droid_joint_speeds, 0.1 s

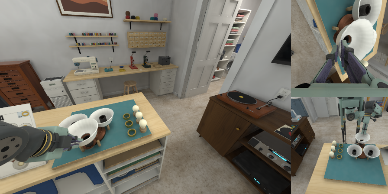R joints -103 84 50 138 76 92 -112, 546 156 169, 51 -12 -85, 82 -21 52, 7. Torso joints 619. Base. Camera 240 -30 530, 79 -29 -54, -34 -94 0

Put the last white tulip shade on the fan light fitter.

[-0.02, -0.02, 0.10, 0.10, 0.09, 0.00, -0.02, 1.00, 0.000, 0.000, 0.000, 0.00]
